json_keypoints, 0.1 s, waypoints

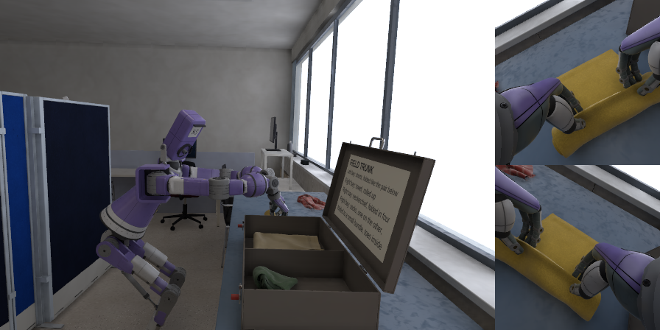R 669 -77 48, -30 17 -94, 95 9 -29, 13, tips 15 33 124, 21 61 125, 4 60 125, -13 60 122. L 676 58 50, -29 -17 -94, -96 8 28, 14, tips 15 -33 125, 21 -62 126, 4 -61 126, -13 -61 122. Base. Camera 475 -1727 543, 2 99 -12, 100 -2 3
{"right": {"points": [705.4, -97.4, 161.1, 653.8, -78.5, 53.2, 684.9, -75.7, 43.7], "thumb": [14.9, 32.9, 124.4], "index": [21.1, 60.7, 125.1], "middle": [4.0, 60.4, 125.2], "ring": [-12.6, 59.9, 121.9]}, "left": {"points": [711.5, 78.5, 162.9, 660.4, 59.3, 54.8, 692.5, 56.6, 45.3], "thumb": [15.3, -32.9, 124.6], "index": [21.2, -61.6, 125.7], "middle": [3.9, -61.4, 125.6], "ring": [-12.6, -60.8, 121.8]}, "base": [0.0, 0.0, 0.000]}

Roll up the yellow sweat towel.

{"right": {"points": [696.8, -98.0, 165.4, 655.4, -79.0, 52.9, 692.1, -75.7, 46.2], "thumb": [14.3, 30.8, 124.4], "index": [21.0, 62.6, 125.1], "middle": [4.0, 62.8, 125.2], "ring": [-12.6, 62.7, 121.9]}, "left": {"points": [703.8, 77.7, 166.9, 662.4, 58.4, 54.4, 698.5, 55.5, 47.6], "thumb": [14.3, -31.0, 124.6], "index": [21.1, -62.7, 125.6], "middle": [4.3, -62.7, 125.5], "ring": [-12.6, -63.4, 121.8]}, "base": [-0.3, 0.4, 0.000]}
